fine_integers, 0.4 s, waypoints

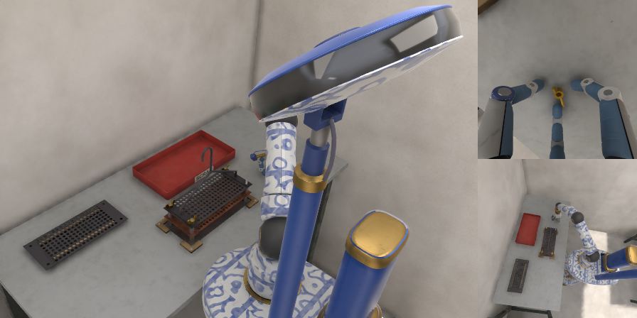R 399 -453 16, 0 0 -100, 58 -81 0, 49, tips 0 -33 147, 28 17 146, -27 16 147. Base. Camera -325 688 1130, 49 -62 -61, -75 -66 7
39879,-45303,1569,29919,9557,-85,4858,0,-3262,14658,2801,1663,14634,-2744,1582,14656,0,0,0

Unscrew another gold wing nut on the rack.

41805,-41937,10119,31307,7007,-257,4910,0,-3258,14658,2868,1648,14627,-2808,1635,14647,-12,-15,0
